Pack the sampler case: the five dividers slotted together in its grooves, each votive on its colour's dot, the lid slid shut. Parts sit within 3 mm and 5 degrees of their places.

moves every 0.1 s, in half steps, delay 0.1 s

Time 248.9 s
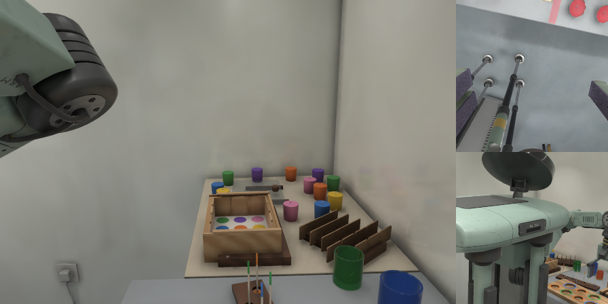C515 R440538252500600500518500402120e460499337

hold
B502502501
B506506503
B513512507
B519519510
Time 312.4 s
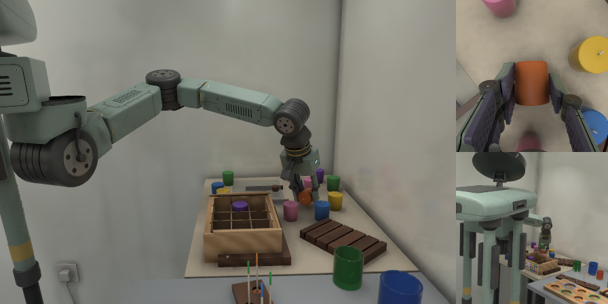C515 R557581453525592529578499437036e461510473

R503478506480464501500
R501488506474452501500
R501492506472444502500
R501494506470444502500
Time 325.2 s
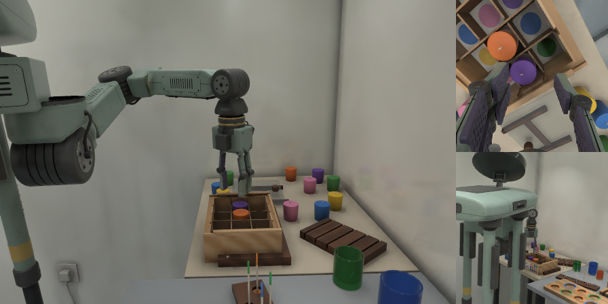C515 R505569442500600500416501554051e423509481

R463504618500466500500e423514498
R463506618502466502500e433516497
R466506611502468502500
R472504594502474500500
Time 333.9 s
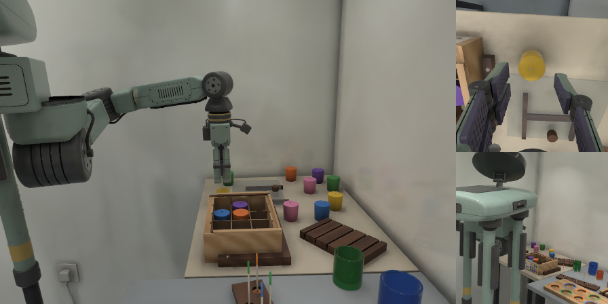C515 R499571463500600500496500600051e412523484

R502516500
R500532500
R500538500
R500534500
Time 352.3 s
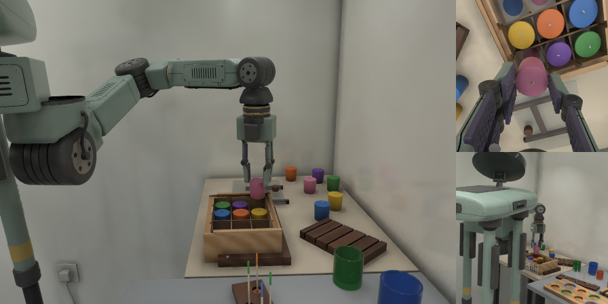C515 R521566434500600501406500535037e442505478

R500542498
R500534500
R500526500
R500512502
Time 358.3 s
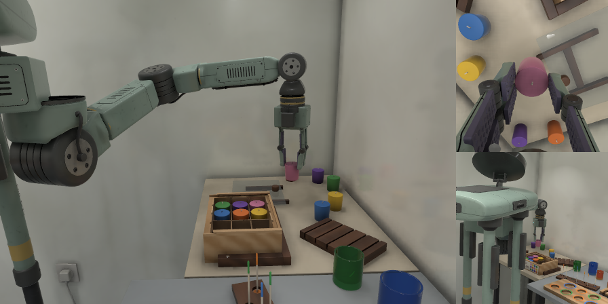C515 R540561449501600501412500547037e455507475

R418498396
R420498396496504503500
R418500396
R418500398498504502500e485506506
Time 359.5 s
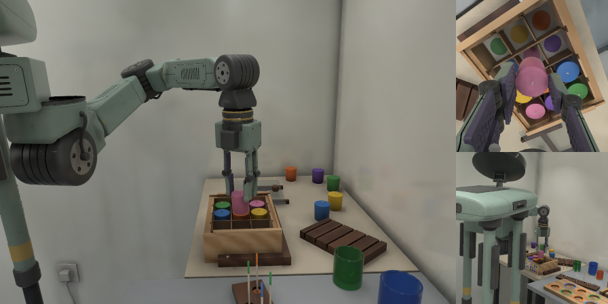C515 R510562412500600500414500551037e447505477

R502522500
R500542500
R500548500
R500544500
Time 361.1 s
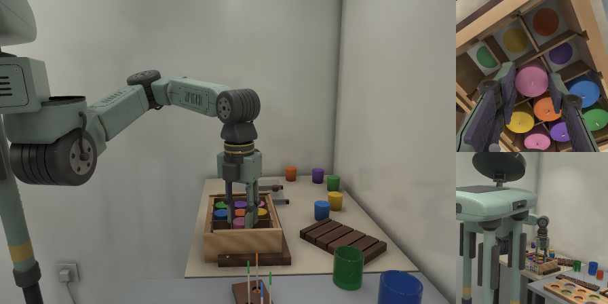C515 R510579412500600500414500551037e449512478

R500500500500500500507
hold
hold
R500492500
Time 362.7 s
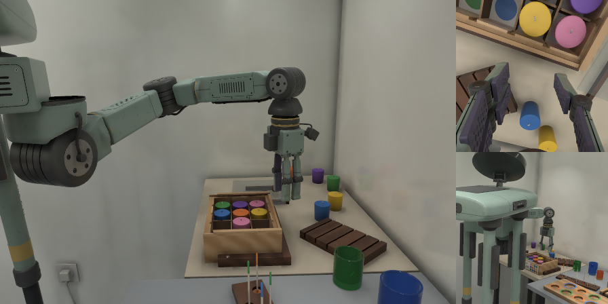C515 R541570430500600499479500598051e462517474

R581502548502562498500
R581502548500564498500
R581504548502562498500
R581502548502562498500
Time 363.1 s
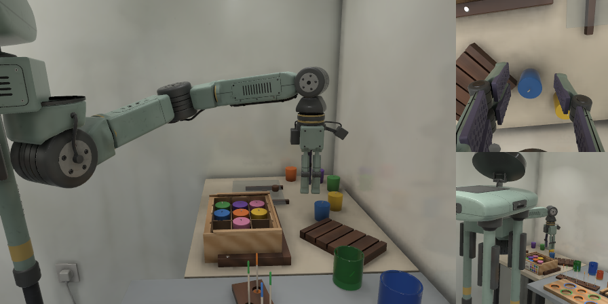C515 R558570440500600499525501597051e473520469

R581502548502562498500
R570502541502556498500
R557502533502544498500
R537500521502528498500
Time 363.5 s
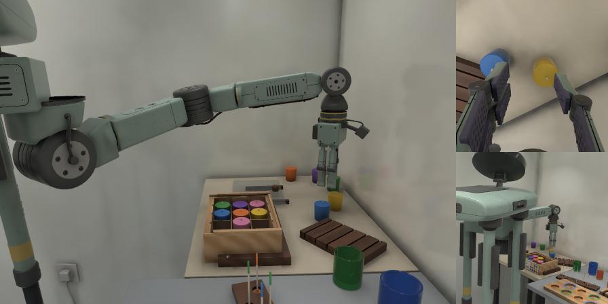C515 R573571448499600499560501580051e484522460

R517500510
R504500503502504498500
hold
hold
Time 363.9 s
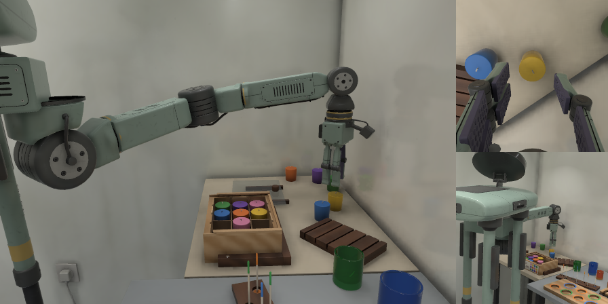C515 R575571450500600500565500576051e486522459

R502514498
R504532497
R502540500
R502536500
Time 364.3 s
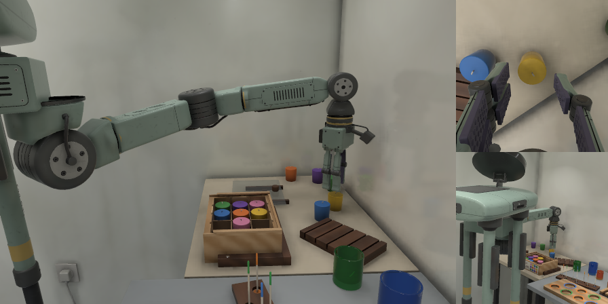C515 R575576449500600500565500576051e486524459

R500530500
R500526500500500500481
R500514500
hold
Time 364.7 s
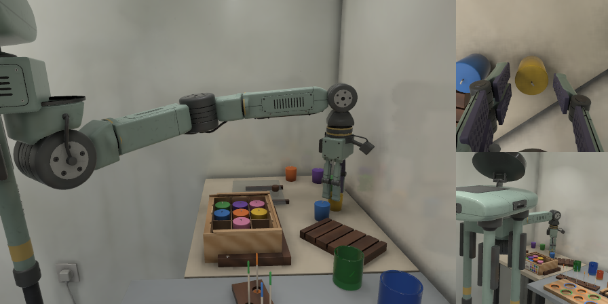C515 R575581449500600500565500576043e486527460

hold
hold
hold
R500500500500500500493
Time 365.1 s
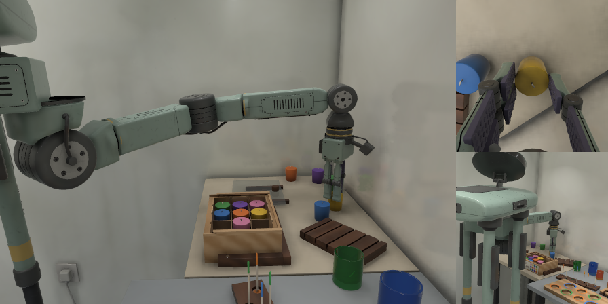C515 R575581449500600500565500576037e486527460

R500500500500500500504
hold
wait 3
R500472500
R500444500
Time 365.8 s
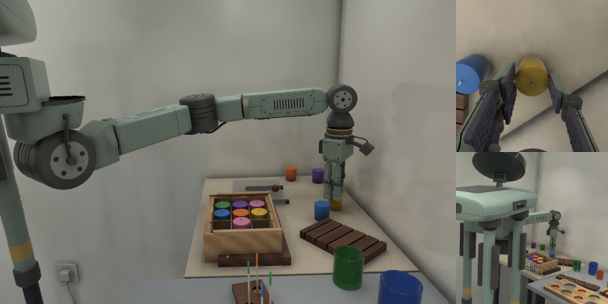C515 R575581449500600500565500576037e486526460

R498420500
R496418497
R487434490500506500500
R473458477500514500500
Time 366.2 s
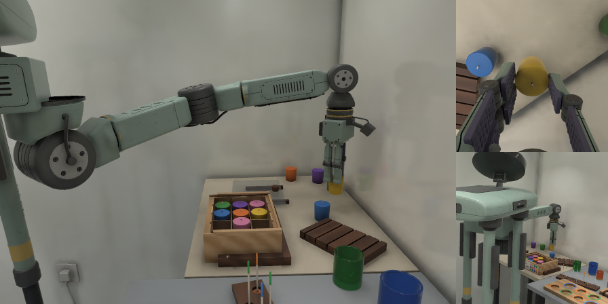C515 R575565449501600500565500576037e485518458

R446482461500526502500e464498531
R426492443500536502500
R410498431500544500500
R401498426498548502500e437480539
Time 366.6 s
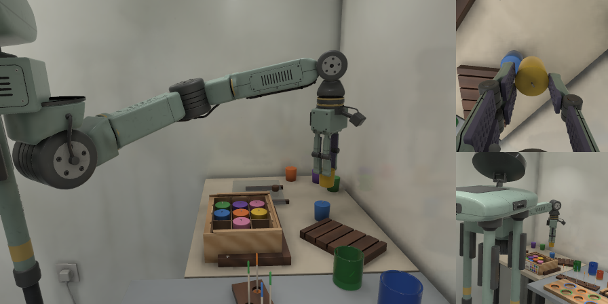C515 R562561440501600501580498560037e475517466

R397500423498548502500e443474530
R399500421498548502500e451484525
R399500421498550502500
R397498421499550504500
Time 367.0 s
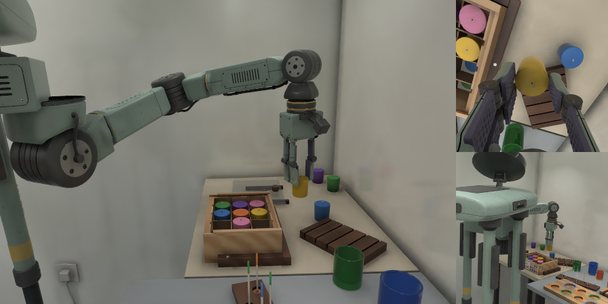C515 R541561424502600501596498529037e464514473

R399498425499548504500
R403500424498548502500
R412500433498544502500
R426500441498536502500
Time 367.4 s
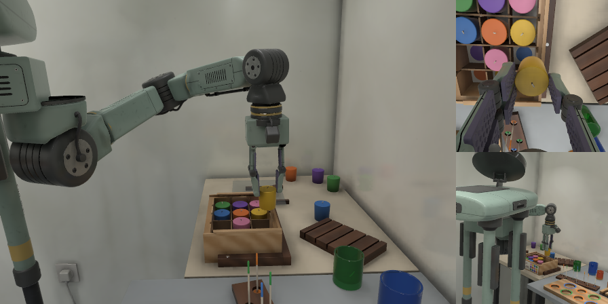C515 R520560408501600501600499494037e460514475

R448506458498526502500
R473514475498516502500
R489512489
hold
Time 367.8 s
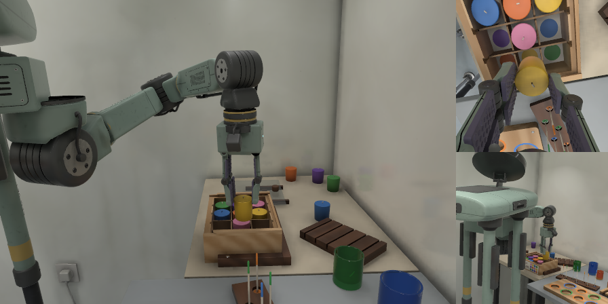C515 R510562401500600500597500478037e460515475

hold
hold
R500520500
R500540500
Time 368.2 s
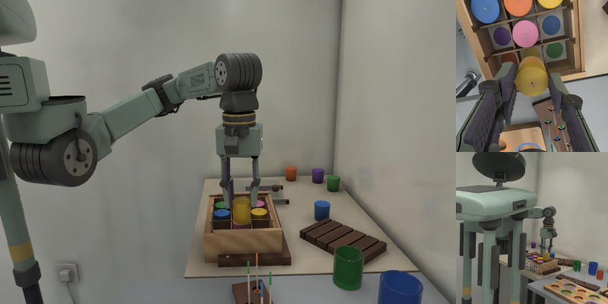C515 R510564401500600500597500478037e460516475

R500548500
R500546498
R500544500
R500540500
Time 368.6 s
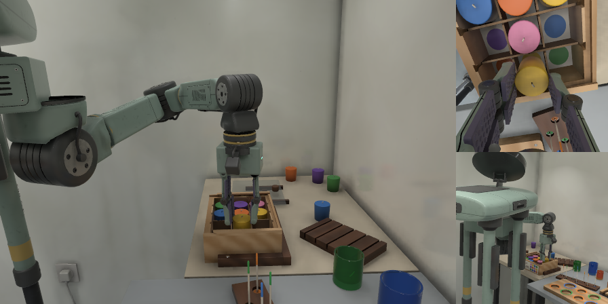C515 R510574401500600500597500478037e460521476

R500534500
R500526500
R500514500
hold
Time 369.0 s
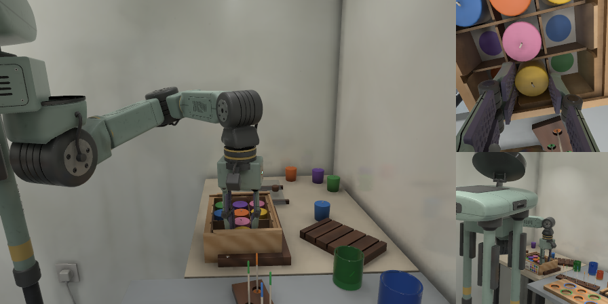C515 R510579401500600500597500478037e461523476

hold
R500500500
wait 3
R500500500500500500510
R500500500500500500507
hold
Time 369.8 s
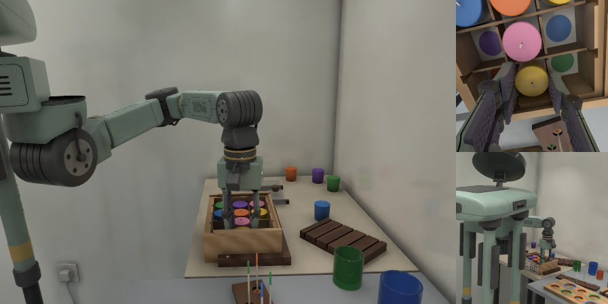C515 R510579401500600500597500478041e460523476

hold
R500490500
R500466500
R503450506500500500507
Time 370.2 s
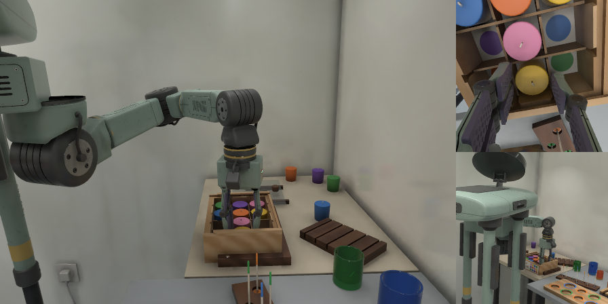C515 R510576401500600500597500478044e460522476

R510452517
R523466537
R541486567
R559496593
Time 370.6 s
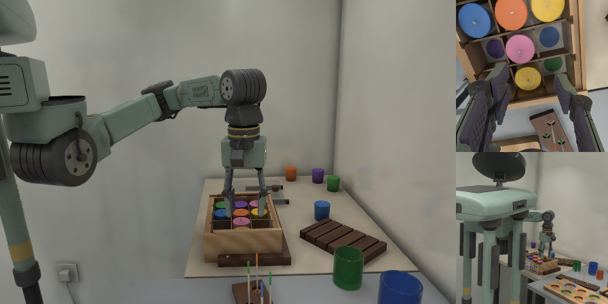C515 R515569409500600500597500478051e457520477

R567502608500502500500
R570502614
R570502616
R572502620
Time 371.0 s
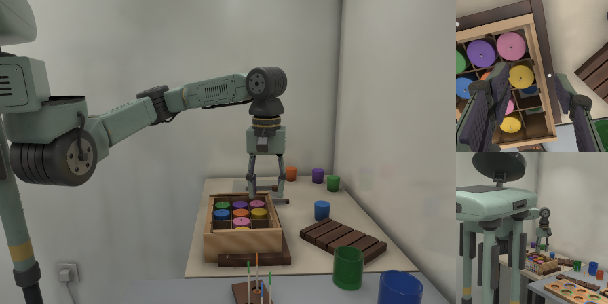C515 R529569432500600499597500477051e454523479

R574504619
R574502619
R574502619502502498500
R572502618
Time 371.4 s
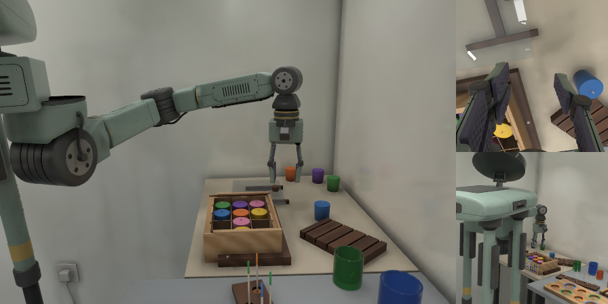C515 R545569456499600499597500476051e459523477

R574502619
R574502615
R571502610
R561500595
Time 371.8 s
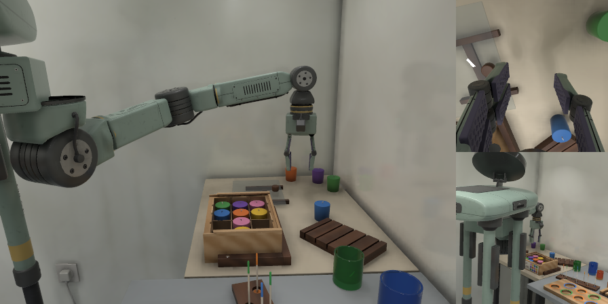C515 R560569480499600498597500476051e472523470

R543500569
R530500544
hold
R507500505
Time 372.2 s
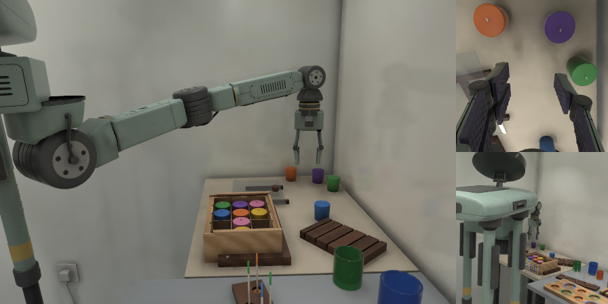C515 R567570490500600499597500476051e482522462

hold
R502500500502502500500
hold
hold
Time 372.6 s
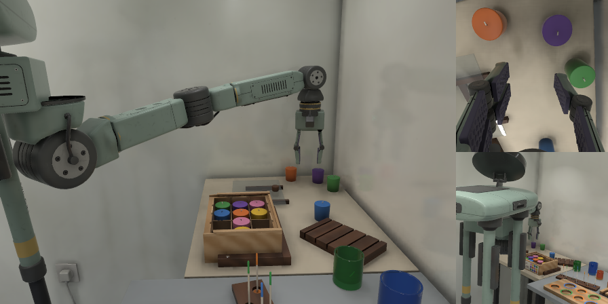C515 R567570490500600500597500475051e482522462

B501502499
B505508496
B510517492
B516526488
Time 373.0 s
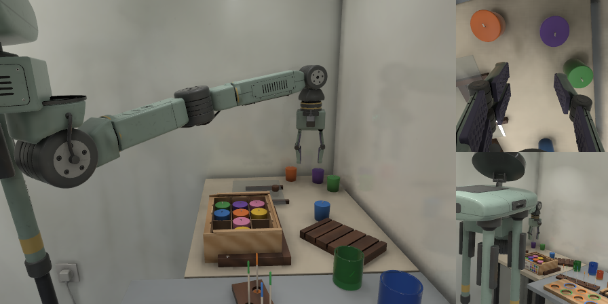C515 R569569492500600500597500474051e484522465

B519532485
B520533484
B518530485
B514522489
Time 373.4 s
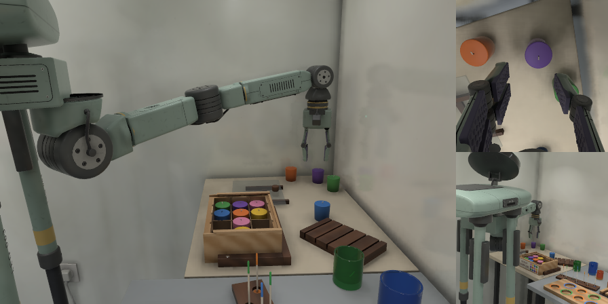C515 R576570499500600500595500470051e490522475

B508512494
hold
hold
hold
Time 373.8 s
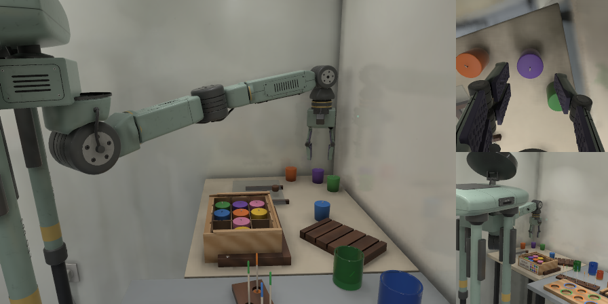C515 R578570500500600500595500469051e492522477

hold
hold
hold
hold
R500518502
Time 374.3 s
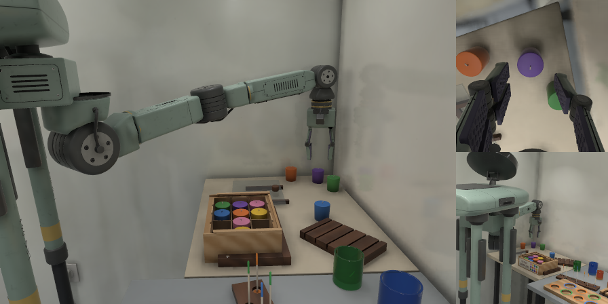C515 R578570500500600500595500469051e492522477

R499534504
R499542504
R499538504
R498532502
